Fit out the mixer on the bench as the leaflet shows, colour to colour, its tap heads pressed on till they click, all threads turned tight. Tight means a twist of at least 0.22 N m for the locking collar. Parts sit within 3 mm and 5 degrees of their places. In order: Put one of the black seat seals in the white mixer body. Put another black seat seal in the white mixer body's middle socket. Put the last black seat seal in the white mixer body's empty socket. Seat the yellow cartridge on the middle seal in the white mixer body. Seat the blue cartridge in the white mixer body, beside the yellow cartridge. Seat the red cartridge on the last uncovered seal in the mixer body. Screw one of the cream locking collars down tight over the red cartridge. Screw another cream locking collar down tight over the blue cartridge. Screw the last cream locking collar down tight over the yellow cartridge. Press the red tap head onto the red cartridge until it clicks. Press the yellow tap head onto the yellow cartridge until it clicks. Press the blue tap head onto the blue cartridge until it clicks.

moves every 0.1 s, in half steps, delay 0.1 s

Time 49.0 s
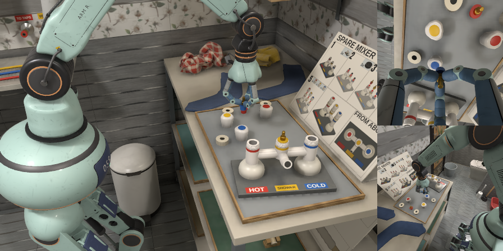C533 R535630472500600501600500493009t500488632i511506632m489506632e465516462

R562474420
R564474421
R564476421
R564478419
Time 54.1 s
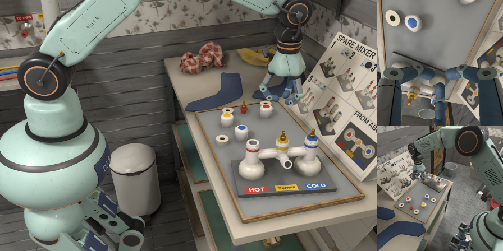C533 R556621463500600500600500493022t500481633i516510633m484510633e475527458

R462534598
R462536598
R462538598
R463538595
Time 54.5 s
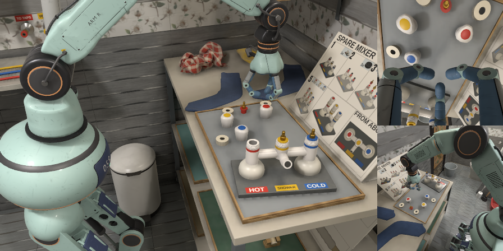C533 R549628482500600500600500493022t500481633i516510633m484510633e474526465

R463542595
R465544590
R470542576
R475542560
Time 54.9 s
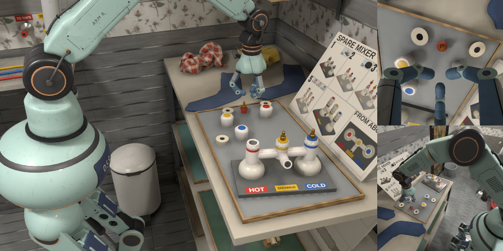C533 R541637502500600500600500493022t500481633i516510633m484510633e473528475

R488534535
R495526513
R499514503
hold
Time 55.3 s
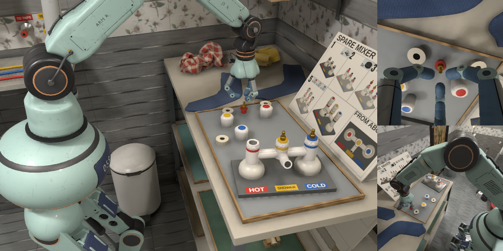C533 R539644509500600500600500493022t500481633i516510633m484510633e474531480

hold
hold
R501514497
R503530496
R504536498
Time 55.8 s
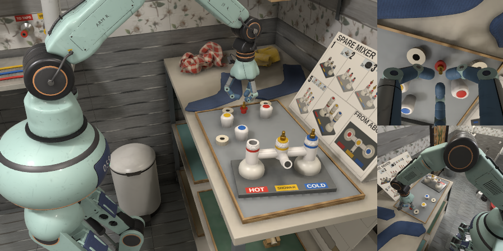C533 R539646509500600500600500493022t500481633i516510633m484510633e475532480

R503530501
R500524500
R500518500
R500508500
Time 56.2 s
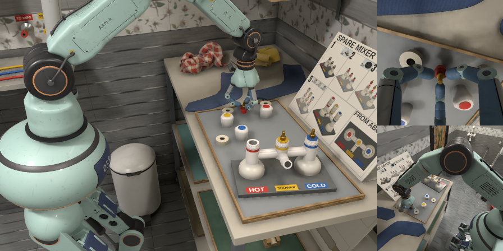C533 R539652509500600500600500493022t500481633i516510633m484510633e477536481

R500504500
Rt500505500i496497500m504498500
hold
Rt500505500i496497500m504497500
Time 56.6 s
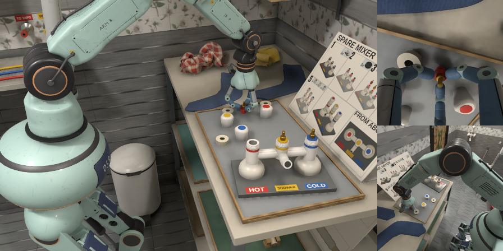C533 R539654509500600500600500493021t500482633i516509633m484509633e478537481

Rt500504500i495498500m504497500
Rt500504500i495498500m504497500
Rt500500499i499500499m501500499
Rt500502498i496498497m504498497
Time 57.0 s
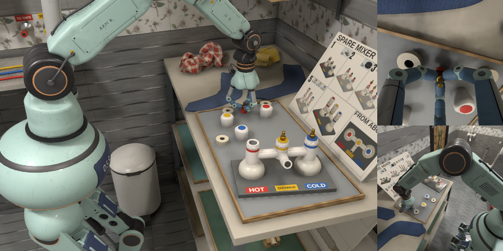C533 R539654509500600500600500493010t500487633i511507634m488507634e478537481

Rt500504496i493496494m507496494
Rt500506496i491495493m509495493
Ri492495494
Rm508496495
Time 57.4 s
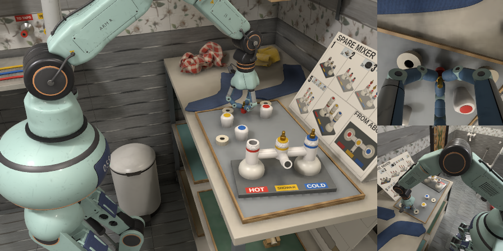C533 R539654509500600500600500493009t500487632i511506632m489506632e478537481

hold
hold
R499490498
R500478496
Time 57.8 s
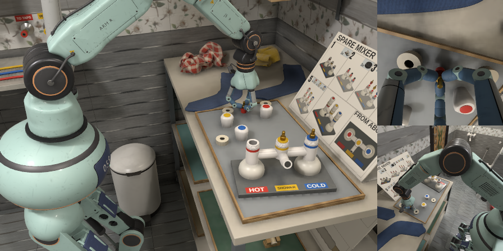C533 R539654509500600500600500493009t500487632i511506632m489506632e478537481

R499462485
R498452468
R496446444
R494446426
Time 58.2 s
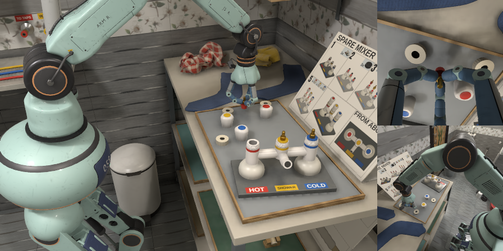C533 R539646505500600500600500493009t500487632i511506632m489506632e475531478

R493452415
R493456410
R494460408
R494462408
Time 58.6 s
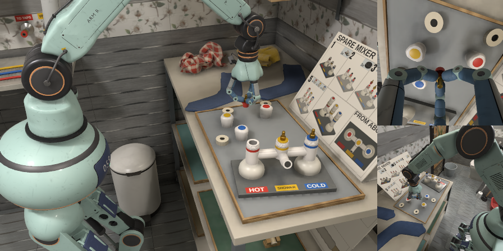C533 R537634485500600501600500493009t500487632i511506632m489506632e468520465

R494464408
R493468406
R493470406
R492470404
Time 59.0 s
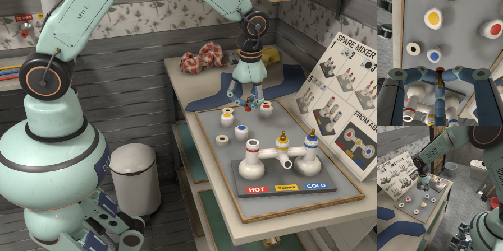C533 R536628467500600501600500493009t500487632i511506632m489506632e465516458

R492472404
R494476403
R493480401
R493482406
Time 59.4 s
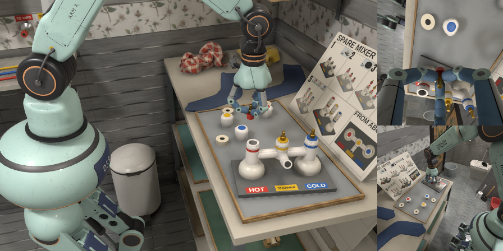C533 R534622445500600501600500493009t500487632i511506632m489506632e461512450

R495492418
R495504434
R496512460
R499516485
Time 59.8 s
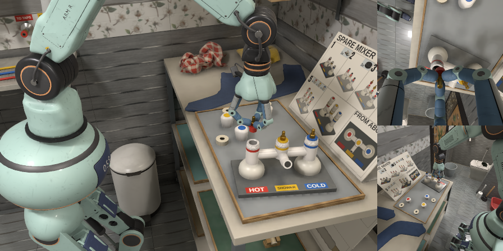C533 R532620427500600501600500493009t500487632i511506632m489506632e460512443

R499512498
R500506500
hold
hold
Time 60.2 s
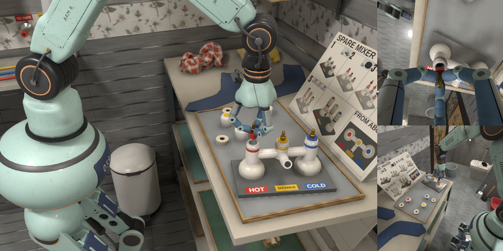C533 R532622425500600500600500493009t500487632i511506632m489506632e461513442

hold
R500508500
R500514500
R500516500
R500516500
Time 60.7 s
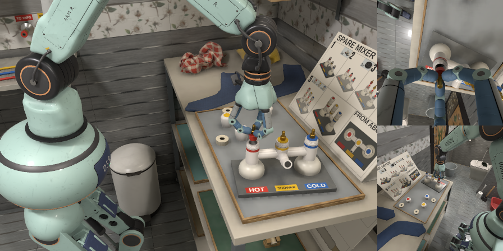C533 R532624425500600500600500493009t500487632i511506632m489506632e462513442

R500516500i493495495m507495495
R500518500
R500518500
R500518500
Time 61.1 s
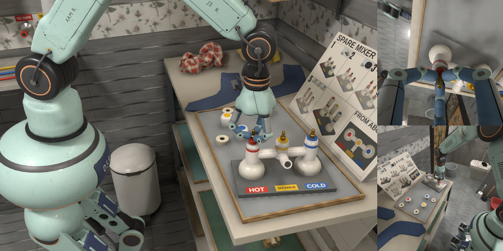C533 R532628425500600500600500493009t500487632i511506632m489506632e463515442

hold
hold
hold
Rt500504497i495496496m506496496
Rt500501499i498499499m502499499
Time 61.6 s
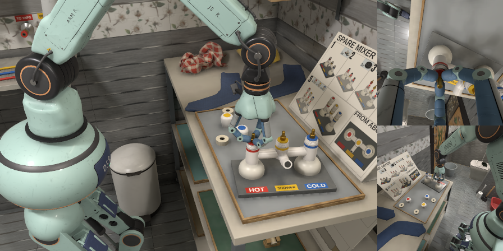C533 R532630425500600500600500493009t500487632i511506632m489506632e464516441

Rt500499500i501501500m499500500
Rt500497500i503502500m497502500
Rt500496500i504502500m496502500
hold
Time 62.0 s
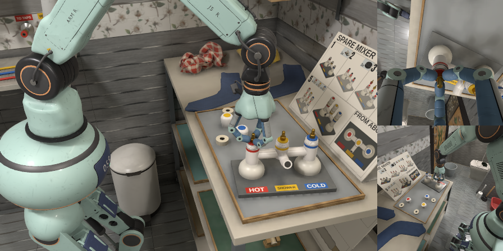C533 R532630425500600500600500493012t500486632i512507632m488507632e464516441

Ri503502500
Rt500498500m499501500
hold
Rt500499501i501501501m499501501
hold
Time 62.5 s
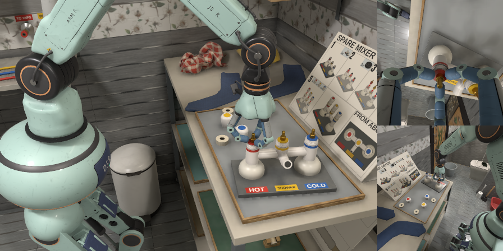C533 R532630425500600500600500493021t500481632i516509632m484509632e464516441

hold
R501488502
R501474502m499501500
R499460503
R495452504
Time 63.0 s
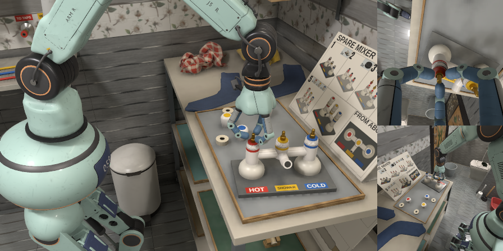C533 R532626425500600500600500493022t500481633i517509633m484509633e463515442

R494456512
R494468516
R496484511
hold
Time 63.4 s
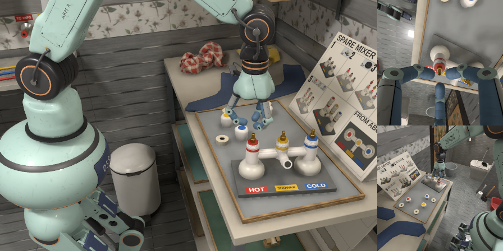C533 R531618428500600500600500493022t500481633i517509633m483510632e459511443

hold
Rt500499500
Rt500492506i506504506m494504506
Rt500474514i523514515m477513515
Rt500454516i539523516m461523516
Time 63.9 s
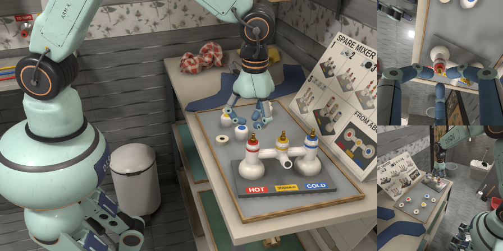C533 R531618428500600500600500493037t500473639i523513639m477513639e458510444

Rt500448508i547527508m454527508
Rt500461500i536520500m465520500
Rt500479497
hold
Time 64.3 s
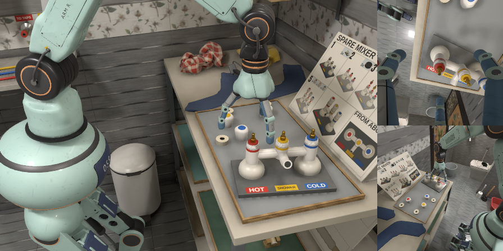C533 R531618428500600500600500493138t500423648i567538648m434538648e458510444

hold
R500494500t500505500i495498500m505497500
R500486500t500515500i490495500m510494500
R500474500t500513500i490495500m510494500
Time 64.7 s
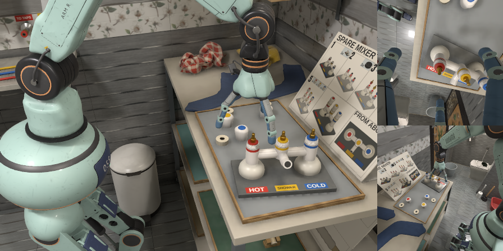C533 R531617428500600500600500493141t500421647i568539647m433539647e458510444

R501464502t500510499i491495499m509495499
R499452503t500505499i491495499m510495499
R498446505t500504500i491495500m510494500
R496444511t500505500i490494500m511494500
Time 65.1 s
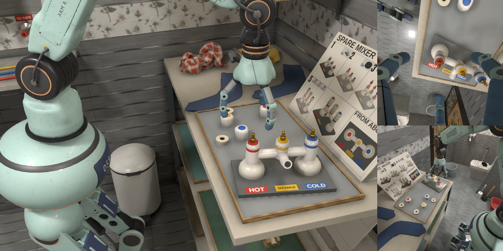C533 R531608428500600500600500493112t500435646i556532647m445532646e455508444

R492450519500498500500t500506500i489494500m511493500
R487468533500496500500t500508500i490494500m511494500
R481490544500492500500t500508500i490494500m511494500
R480512547500490500500t500508500i490494500m511494500
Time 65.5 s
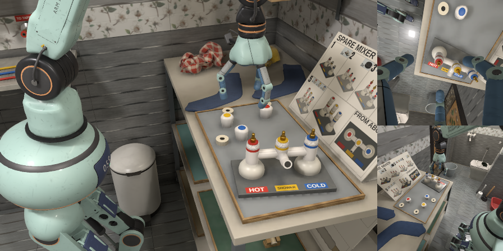C533 R528599434500600500600500495089t500442647i544526647m458524646e450505447

R481528544500490500500t500508500i490494500m510494500
R482538542500488500500t500509500i490494500m510494500
R483540539500486500500t500511500i491494500m504497500
R483544539501486502500t500512500i495497500m504498500
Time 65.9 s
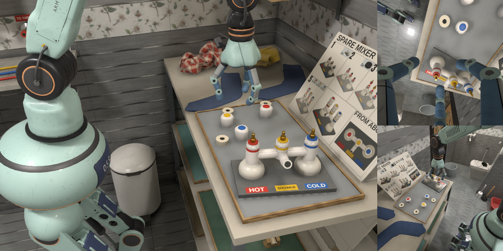C533 R525605444500600499600500504065t500452647i533519647m469518646e447503450

R484546536503486501500t500512500i496498500m502499500
R485546534502484499500t500502500
R487546533500482500500t500503499i493496498m507496498
R487546533500482500500t500505500i499499500m501500500
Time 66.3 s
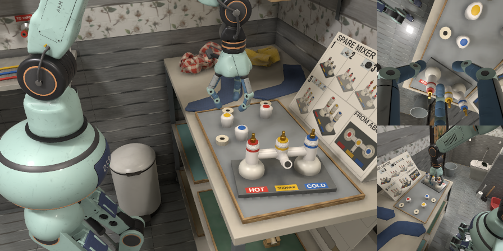C533 R521615451500600500599500516052t500463647i528516647m472516646e449504452

R488548530500480500500t500505499i496498499m503498499
R487550528500478500500t500509498i492496497m507496498
R489550527502476499500t500501501i502501501m498501501
R489550527502474499500t500500501i504502501
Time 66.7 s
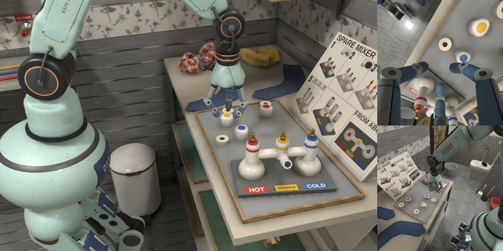C533 R519626458500600500595500531039t500470645i522513645m477513645e453506454

R490550525500472500500
R489554523500468500500
R492552519500466500500
R493548514500468500500
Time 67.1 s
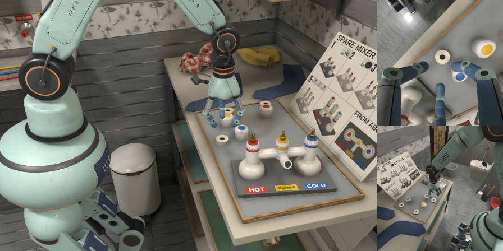C533 R516638463500600500585500552047t500468647i527516646m473516647e458510457

R495538509502474499500
R498526505502484499500
R499518503500492500500
R500510500
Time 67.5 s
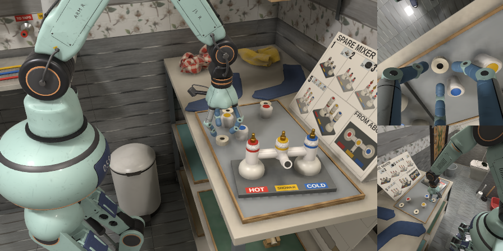C533 R516645465500600500576500565047t500468647i527516646m473516647e463514458

hold
hold
hold
R502512499
R502526499
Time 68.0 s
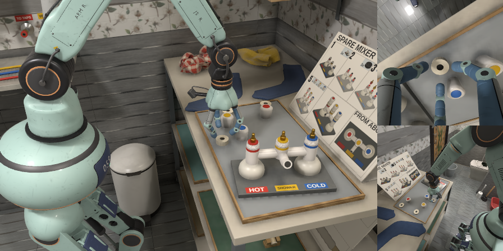C533 R516646465500600500575500566047t500468647i527516646m473516647e464515458

R502532499
R502530499499500498500
R499524498
R498514501
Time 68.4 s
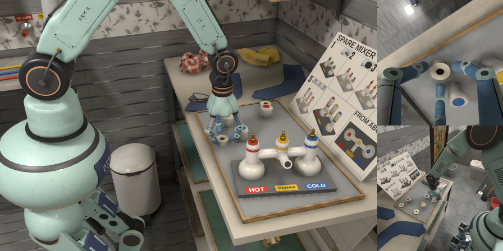C533 R516652465500600500575500566047t500468647i527516646m473516647e468518459

R500508500
R500504500
hold
Rt500505500i496498500m504497500
